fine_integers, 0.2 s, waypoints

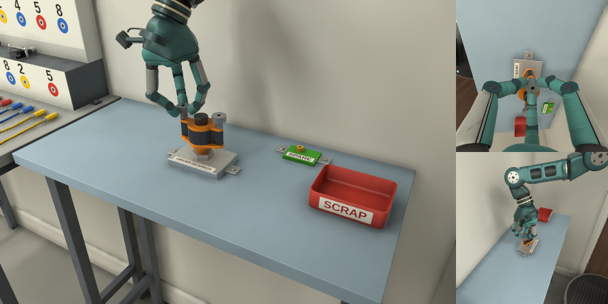R 472 272 112, 13 -2 -99, 97 -20 13, 19, tips 0 -18 152, 16 9 152, -15 9 152. Base. Camera 54 -204 393, 64 56 -52, 66 -75 -1
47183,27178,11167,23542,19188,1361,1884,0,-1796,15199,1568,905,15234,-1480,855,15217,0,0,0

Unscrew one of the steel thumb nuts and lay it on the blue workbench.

47200,27294,11261,17706,24991,1738,394,0,-144,14433,-445,-302,13937,523,-289,14041,-12,0,1
